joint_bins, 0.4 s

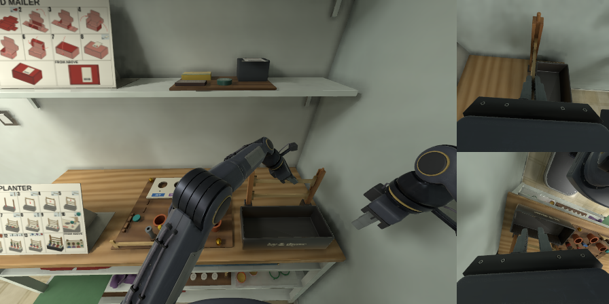R joints 4 -22 -8 104 -16 85 -39, 274 -358 333, 16 8 -98, -43 90 0, 21. L joints -50 61 -25 55 49 59 106, 504 -280 251, -1 -70 -71, -100 1 1, 5. Torso joints 549. Base. Camera 59 -3 719, 81 -1 -59, -1 -100 0

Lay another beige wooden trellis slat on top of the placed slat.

128 128 128 128 128 128 128 48 128 133 127 139 138 118 114 0 128 128 128 128
